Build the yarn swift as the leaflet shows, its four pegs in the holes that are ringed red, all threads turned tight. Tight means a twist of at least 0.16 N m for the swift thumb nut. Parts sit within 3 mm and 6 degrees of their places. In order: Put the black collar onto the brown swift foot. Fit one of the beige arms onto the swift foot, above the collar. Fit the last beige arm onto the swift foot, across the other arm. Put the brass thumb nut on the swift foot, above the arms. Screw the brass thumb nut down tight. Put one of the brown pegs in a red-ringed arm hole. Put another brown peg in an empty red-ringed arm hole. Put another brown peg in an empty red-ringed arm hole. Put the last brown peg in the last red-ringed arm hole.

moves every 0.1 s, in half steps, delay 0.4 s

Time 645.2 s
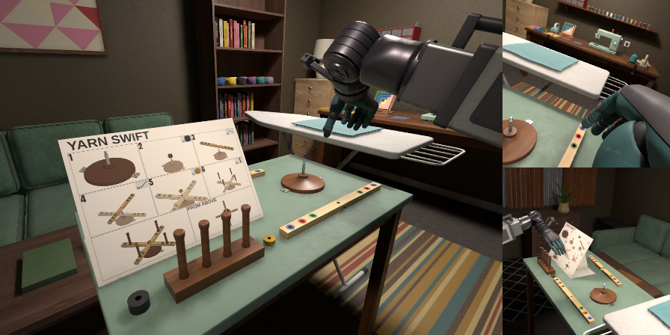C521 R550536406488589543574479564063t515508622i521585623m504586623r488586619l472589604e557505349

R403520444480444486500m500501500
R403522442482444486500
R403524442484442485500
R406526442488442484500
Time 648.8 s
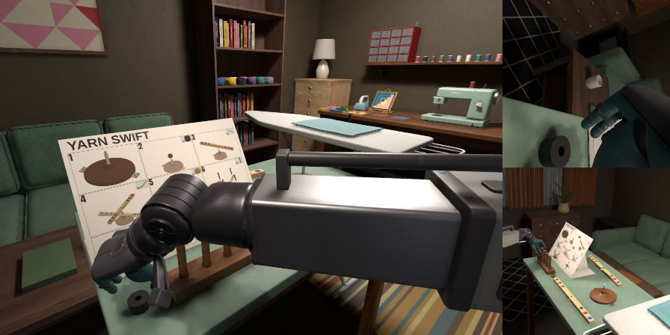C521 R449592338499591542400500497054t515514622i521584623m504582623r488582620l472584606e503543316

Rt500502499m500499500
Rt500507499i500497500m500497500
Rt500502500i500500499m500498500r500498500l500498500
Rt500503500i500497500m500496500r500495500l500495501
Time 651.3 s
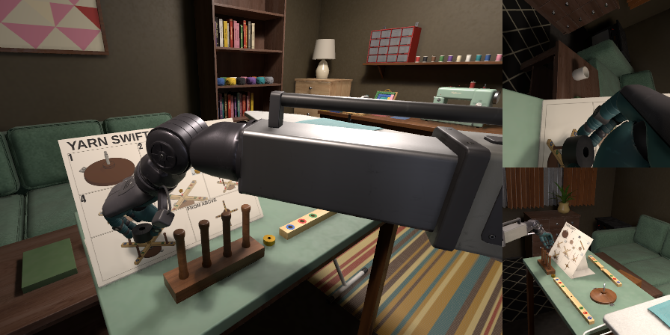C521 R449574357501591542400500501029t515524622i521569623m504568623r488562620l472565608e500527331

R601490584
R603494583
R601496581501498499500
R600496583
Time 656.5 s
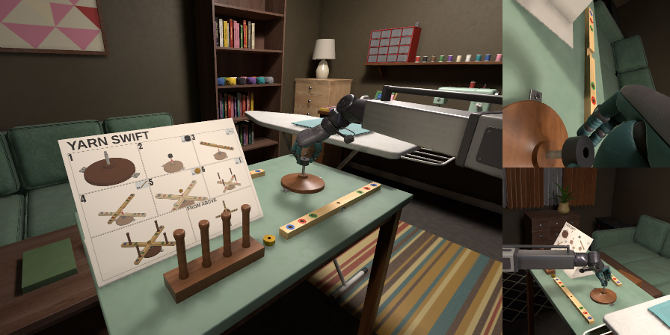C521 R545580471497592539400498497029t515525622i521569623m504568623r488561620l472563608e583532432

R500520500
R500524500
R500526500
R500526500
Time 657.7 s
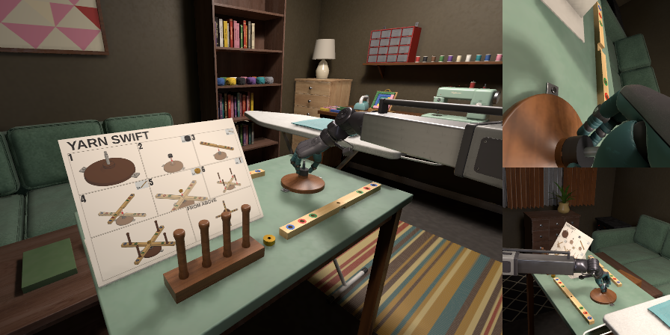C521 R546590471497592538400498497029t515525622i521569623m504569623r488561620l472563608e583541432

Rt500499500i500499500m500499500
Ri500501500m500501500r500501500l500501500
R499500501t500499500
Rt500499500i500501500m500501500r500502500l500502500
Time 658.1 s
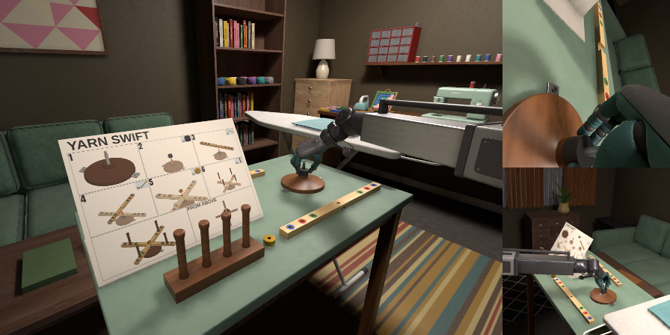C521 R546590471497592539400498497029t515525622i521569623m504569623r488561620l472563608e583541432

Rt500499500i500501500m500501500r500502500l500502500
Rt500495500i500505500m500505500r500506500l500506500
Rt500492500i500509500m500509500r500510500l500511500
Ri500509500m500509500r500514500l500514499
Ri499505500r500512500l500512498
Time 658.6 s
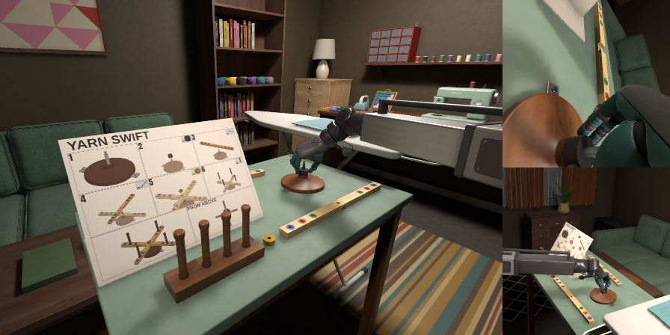C521 R545590471497592539400498497032t515523622i522570623m504570623r488562620l472564608e583541432

Rr500508500
hold
R500490500
R500470500
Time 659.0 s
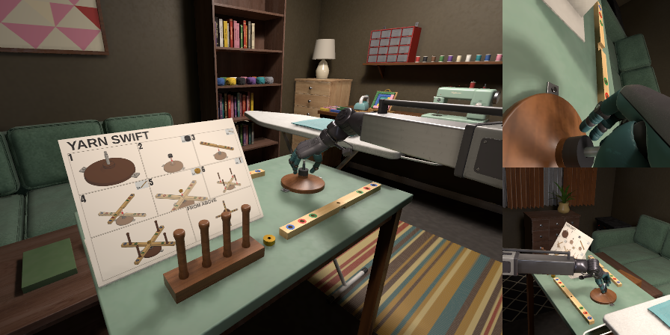C521 R545590471497592539400498497048t515516622i522579623m504579623r488575620l472577607e583541432

R500452500
R500442500
R493436493500504500500
R478432482500508500500
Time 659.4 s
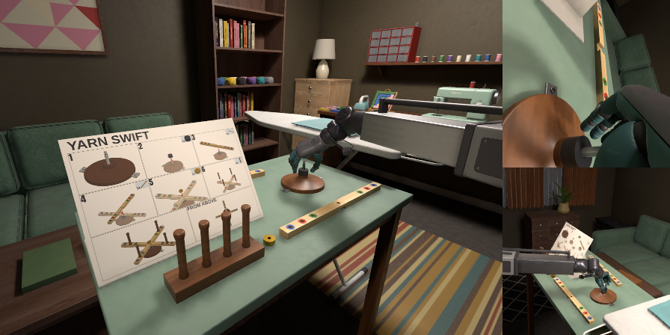C521 R545589471497592539400498497050t515515622i521580623m504580623r488580620l472582606e583540432

R457432463501516499500
R438434448500524497500
R429438440500528497500
R433446442501524499500
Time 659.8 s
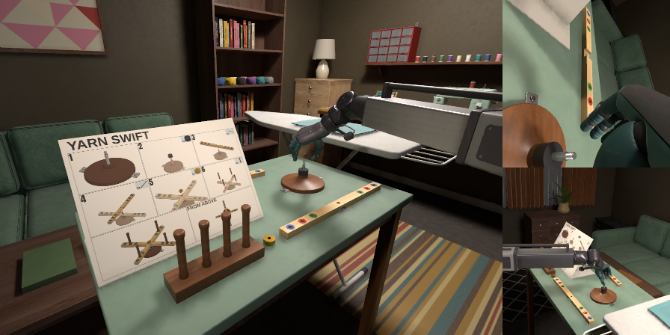C521 R545578470497592539400498498050t515515622i521580623m504580623r488580620l472582606e583530431

R445466453501520499500
R461492468501514499500
R477508483501508499500
R491508492
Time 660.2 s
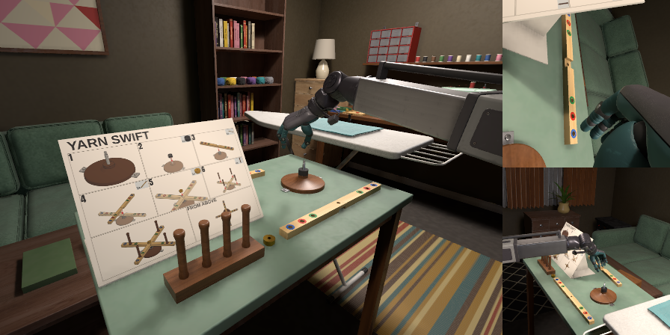C521 R531562459506592539401499516050t515515622i521580623m504581623r488580620l472582606e570518418

hold
hold
hold
B502496501
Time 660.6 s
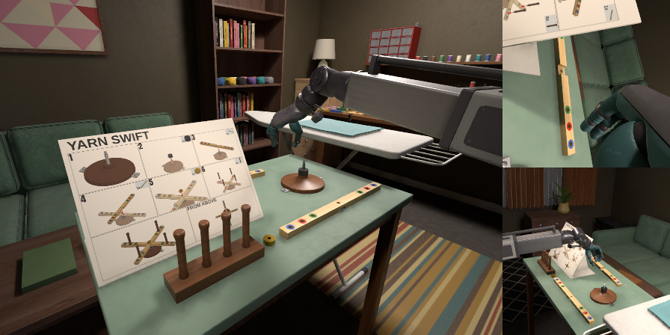C521 R524560453510591539403500525050t515515622i521580623m504581623r488580620l472582606e560515408

B506490502
B510482503
B514475503
B518468504
B522461506
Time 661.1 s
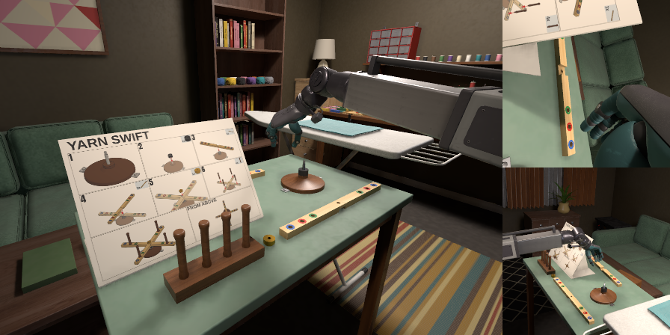C521 R524560453510591540403500524050t515515622i521580623m504581623r488580620l472582606e560515408

B525455507
B527450508
B530446509
B532443509
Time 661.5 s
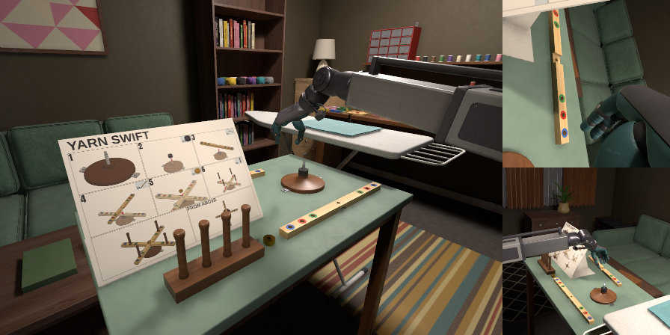C521 R529560464510591540403500523050t515515622i521580623m504581623r488580620l472582606e564515418

B534440509
B535438510
B535437510
B535437510
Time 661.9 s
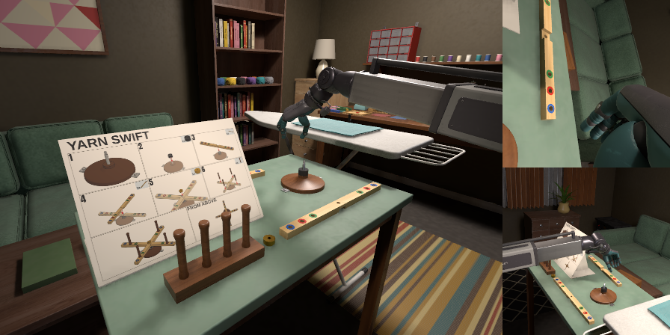C521 R536560483509591540402500521050t515515622i521580623m504581623r488580620l472582606e572515437

B534439509
B533441509
B532444509
B530447509
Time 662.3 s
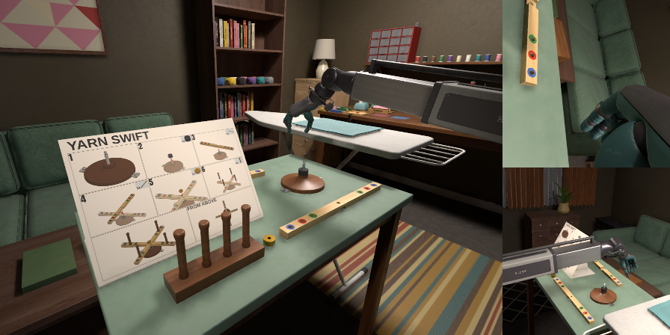C521 R544561507507591540402500518050t515515622i521580623m504581623r488580620l472582606e582515461

B527451508
B524457507
B521463506
B517469504
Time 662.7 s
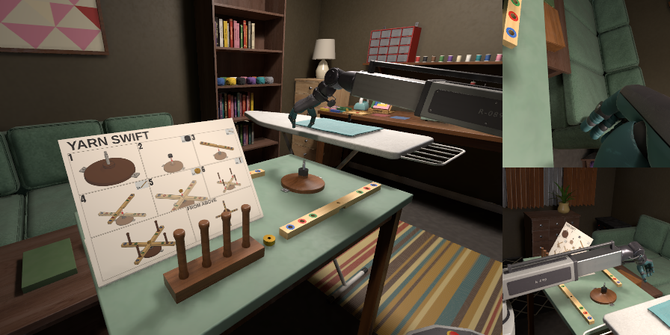C521 R552560529506591540401500515050t515515622i521580623m504581623r488580620l472582606e591515485

B513476503
B509484503
B505491502
hold
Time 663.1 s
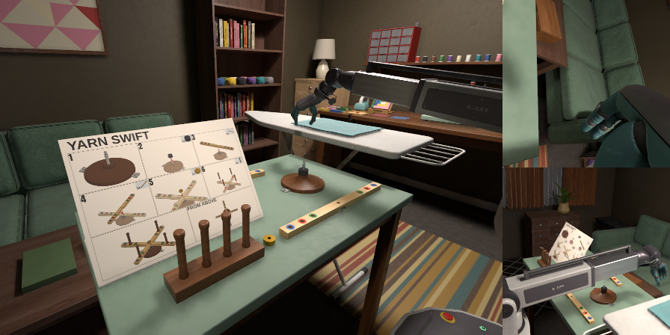C521 R556561545505591540401500513050t515515622i521580623m504581623r488580620l472582606e596515503

hold
hold
hold
hold
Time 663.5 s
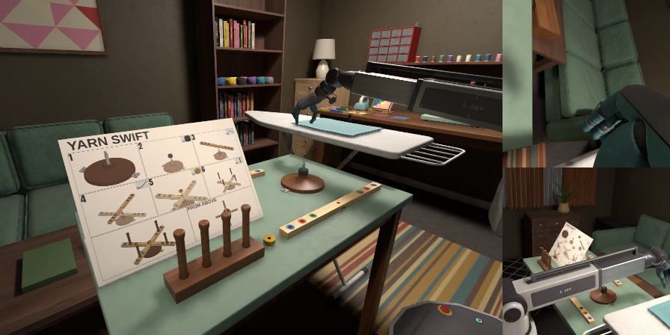C521 R558561551505591540401500513050t515515622i521580623m504581623r488580620l472582606e599515511

R485508486500506500500
R469516468500514500500
R448526444500522500500
R432534426500528500500
R421540417500532500500
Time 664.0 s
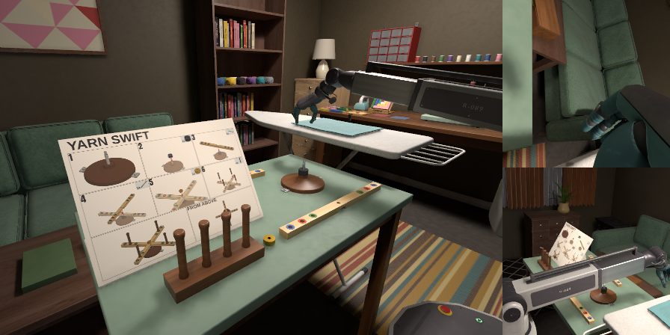C521 R558560551505591540401500513050t515515622i521580623m504581623r488580620l472582606e599515511

R419542414500534500500
R419542414500534500500
R417542413500534500500
R419542414499536501500
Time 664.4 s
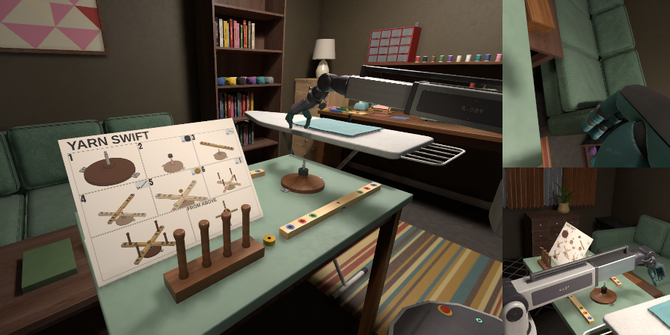C521 R548566540511591539404500527050t515515622i521580623m504581623r488580620l472582606e588520498

R419542414499536501500
R419542414500534500500
R419542414500534500500
R423542419499534501500
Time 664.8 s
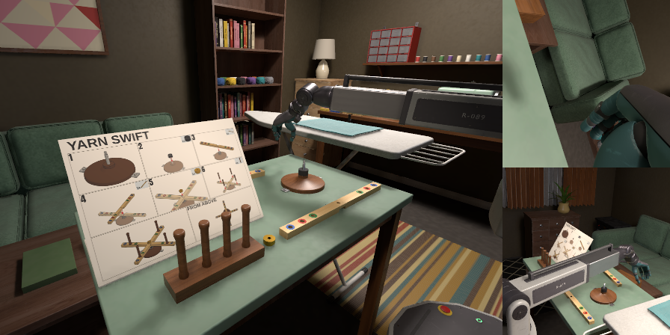C521 R531575521521591535414500550050t515515622i521580623m504581623r488580620l472582606e567527478

R428542425499532501500
R444534443500524500500
R464524462500516500500
R484512482
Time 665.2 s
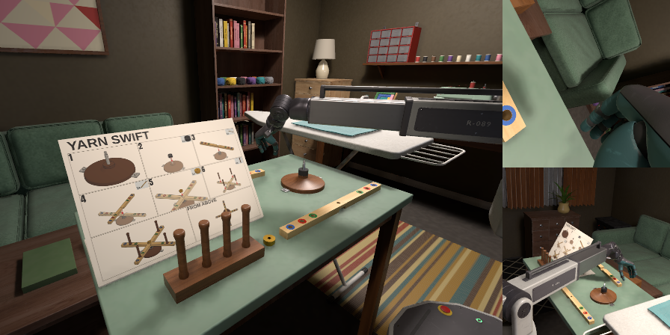C521 R513584502529591529429500571050t515515622i521580623m504581623r488580620l472582606e544535461

hold
hold
hold
hold
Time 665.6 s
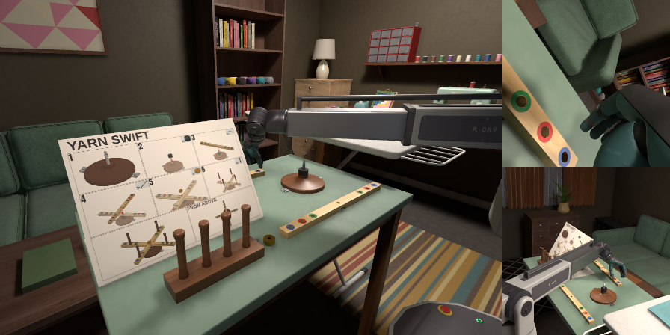C521 R501591489534591523444500583050t515515622i521580623m504581623r488580620l472582606e527542449

hold
R501498504
hold
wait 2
R500510500t500504500i500497500m500495499r500496500l501497501
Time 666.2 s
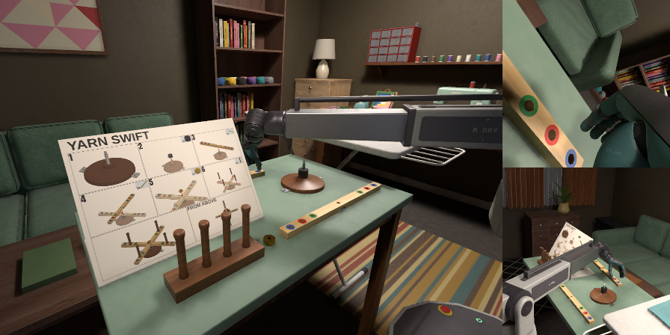C521 R501592488534591523444500583050t515515622i521580623m504581623r488580620l472582606e526542449

R500520500500502500500t501505499i500498500m500498499l501496501
R500530500t502517497i500492500m500495499
R500536500t500501500i500498500m500498500
R499532501t500503500i500495500m500497500
R500522503t499493502i500501500m500500501
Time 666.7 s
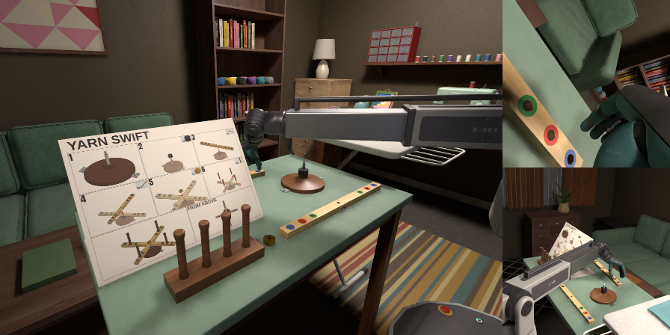C521 R501593488534591523444500583049t515516622i521580623m504580623r488580620l472581607e526543449

R501512501
Rm500501500
R501500501t500499500
hold
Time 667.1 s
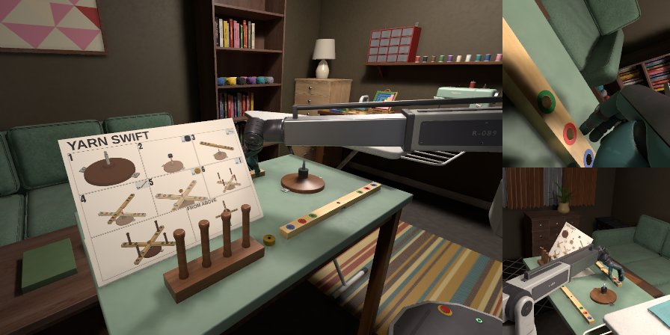C521 R500599488534591523445500583037t516523621i521575623m504575623r488577620l473578607e526548449

Rt500503500i501498500m500498500r500498500l500499500
Rt500506500i501494500m500494500r500494500l500495501
Rt500509500i500491500m500491500r500491500l500492501
Rt500511500i500488500m500490500r500489500l500491500
Rt500505500i500493500m500495500r500494500l500491500
Rt501504498i500496499m500499499r500495500
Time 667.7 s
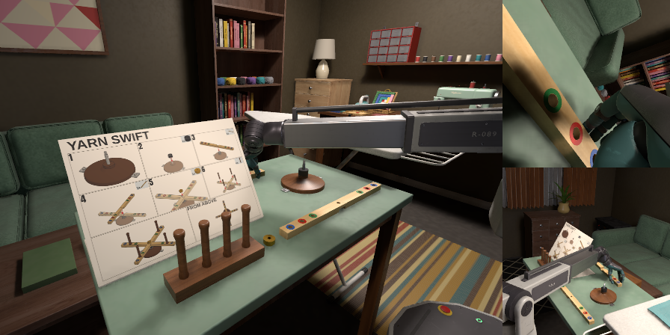C521 R500601488534591523445500583040t515520622i521575623m504576623r488576620l473578607e526550449

Rt502515494i500492498m500498498
Rt503524491i499488497m500496498
R503500503t503525490i499487496m500495498r500495499
R514500509t502524491i499485497m500493498r500494498l500499500
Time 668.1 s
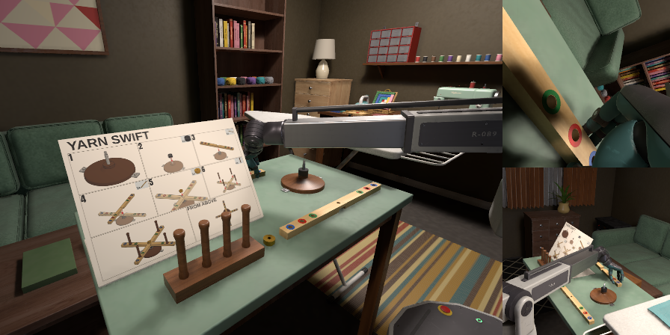C521 R500601488534591523445500583027t515526623i521567623m504568624r488566620l473567608e526550449

R526500520
R538500528
R546502534t502524491i500484496r501499500
R550502536
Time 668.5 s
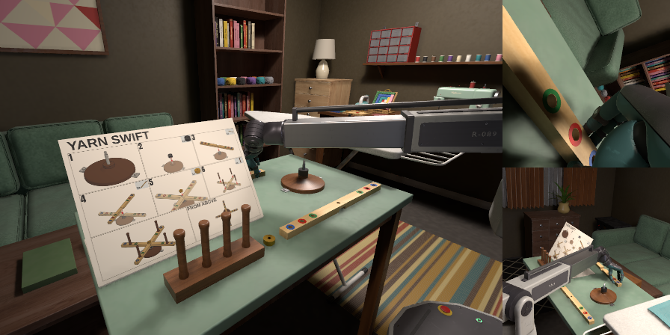C521 R500601488534591523445500583025t515528622i521567623m504568623r487565620l473564608e526550449

R550502536
R552502537
R550502536
R552502537
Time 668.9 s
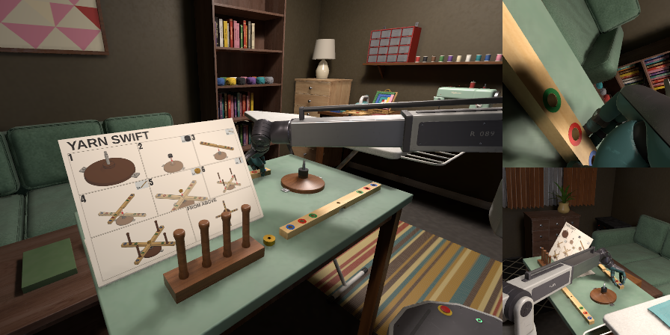C521 R508601493534591523445500583025t516528622i521567623m504567623r487561619l473564608e533550453

R550502536
R550502536
R550502536
R552502537
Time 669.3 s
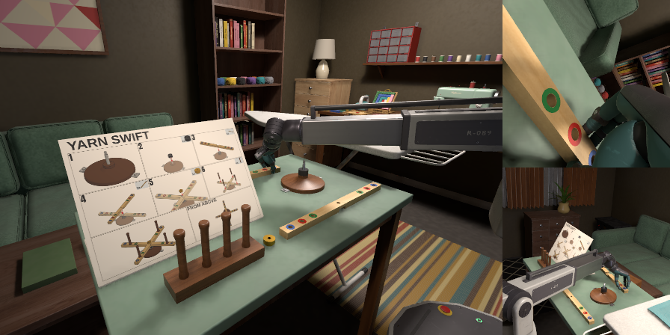C521 R517601499534591523445500583025t516527622i521567623m504567623r488561619l473564608e542550458

R550502536
R542502529
R530502522
R515502514
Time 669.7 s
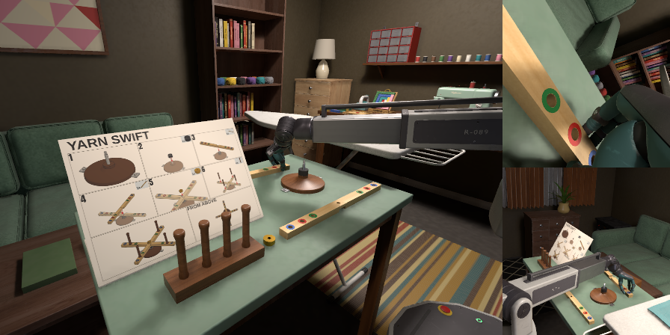C521 R528601507534591523445500583025t516527622i521567623m504567623r488561619l473564608e552550464

hold
Rt500525491m501493498r500500501
hold
Rt500519494i499489498m500495499r499500500
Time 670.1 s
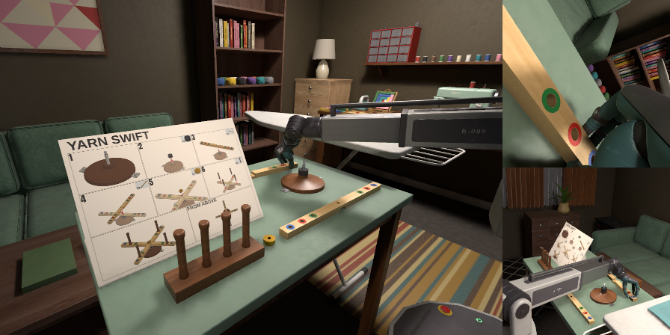C521 R537601513534591523445500583025t516527622i521567623m504567623r488561619l473564608e560549468

Rt500506498i500496499m500498499r500500499
Rt501500500i501500500m499500500
Rt501499500i500501500m500501500r501501500l500501500
R500502500i500501500l500502500
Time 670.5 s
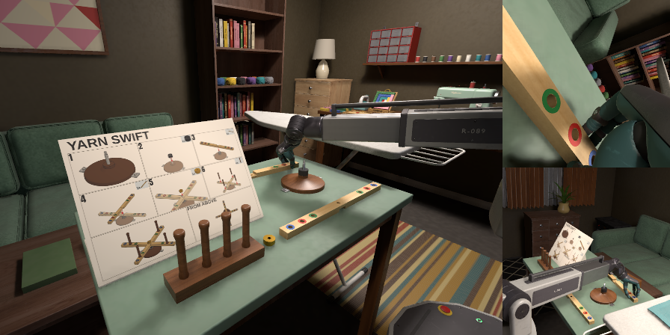C521 R538601514534591523445500583025t515528622i521567623m504568623r488561620l473564608e561549469

Rt500500499i500501500m500501500r500503501l500502500
Rt500498500i500503500m500503500r500505500l500504500
Rt500493500i500508500m500507500r500511500l500508500
Rt500491500i500512499m500510500r500519500l500511499
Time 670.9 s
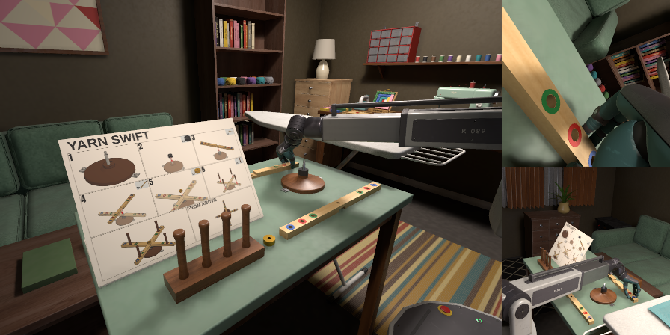C521 R538601514534591523445500583028t516525622i521568623m504569623r488561619l473564608e561550469

Rt500492500i500514499m500509500r500518500l500512499
Ri500512499m500505500r500510500l500509499
Rm500501500r500502501l500506499
R500496503i500501500
R500480503i500496501l500501500
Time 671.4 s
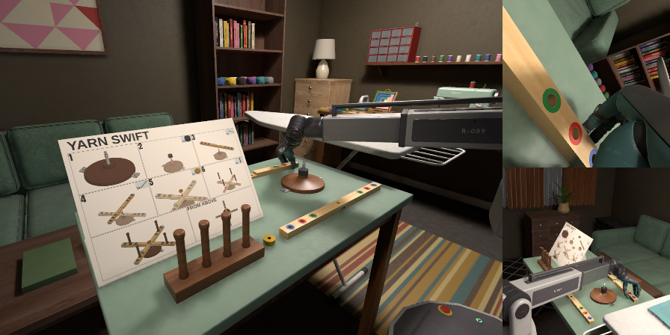C521 R538601513534591523445500583041t516520622i521574623m504576623r488572619l473573608e561550469

R500464500i500495501
R493454495
R481456487i500498500
R456468472
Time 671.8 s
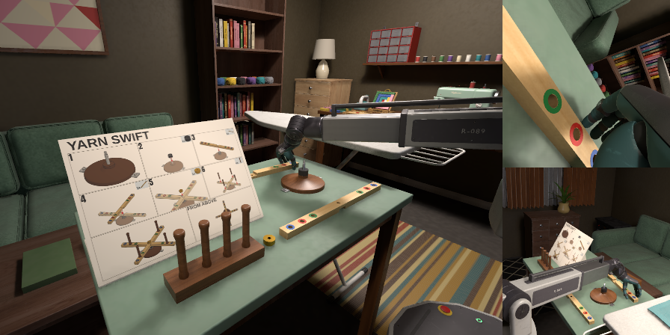C521 R538601513534591523445500583053t516515622i521586622m504580623r488581620l473582606e561549469

R433484455501500499500
R414492442
R403494436500500497500
R403496436500500497500
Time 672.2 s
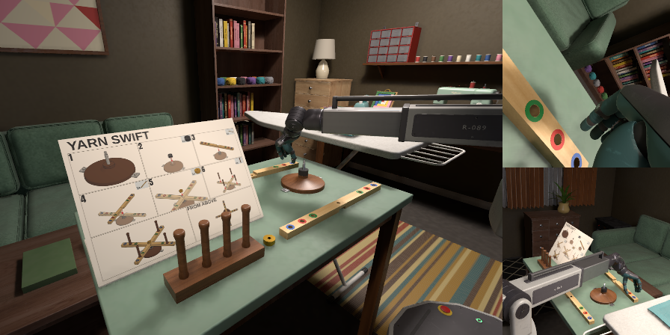C521 R536592512534591523445500583051t516515622i521581623m504580623r488581620l473582606e559542468

R413500441
R435510456500500500500
R459516472
R481512487500500500500
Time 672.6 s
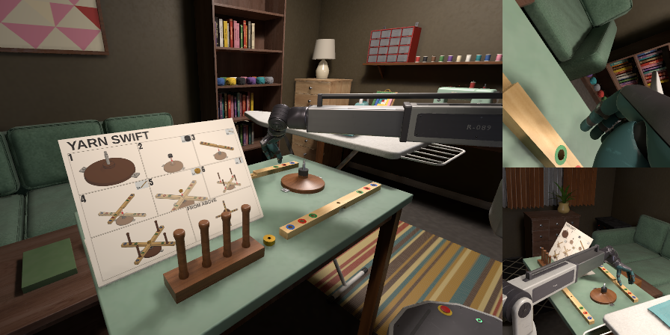C521 R519590501535591523445500583050t516515622i521580623m504580623r488581620l473582606e542540458

hold
hold
hold
R501510501t499502500i500497500m500496500r500496500l500497501
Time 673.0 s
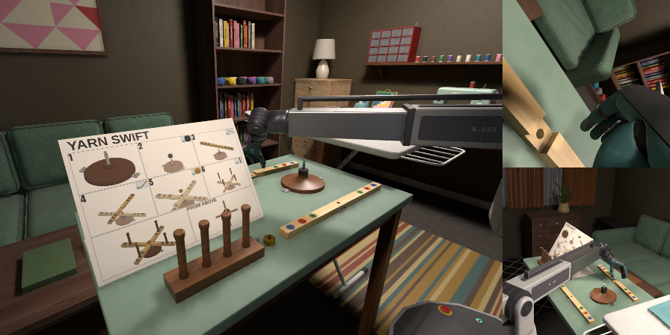C521 R504591491536590524445500584050t516515622i521580623m504580623r488581620l473582606e528542450

R501520501t499504500i500495500r500495500l500496501
R501530501
R501536501500498500500t500499500i500499500
R503532500t501506499i500496500m500497500
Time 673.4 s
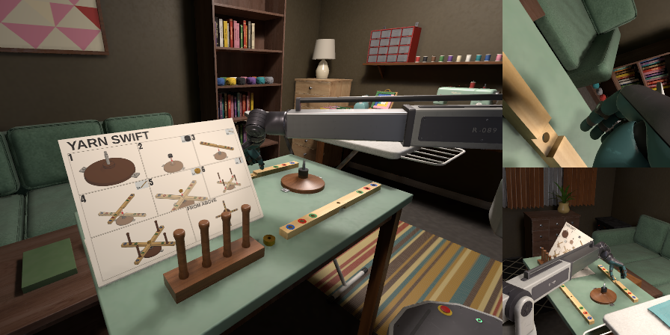C521 R503592490536590524445500583050t516515622i521580623m504580623r488581620l473582606e527542450

R503522500t500498500i500499500m500499500
R501512501t500501500
Ri500502500m500501500
hold
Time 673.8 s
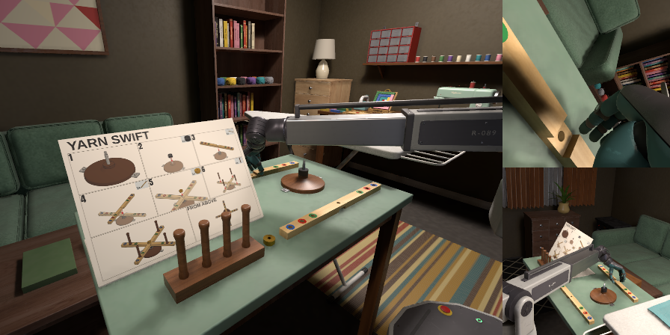C521 R503599490536590524444500583044t515518622i521576623m504576623r488576620l473578607e527548449

hold
Rt500503500i500497500m500496500r500496500l500497500
Rt500507500i500493500m500492500r500492500l500493501
Rt500510500i500490500m500489500r500489500l500491501
Rt500511500i500489499l500492500
Rt500509500i500493499m500501499r500494500
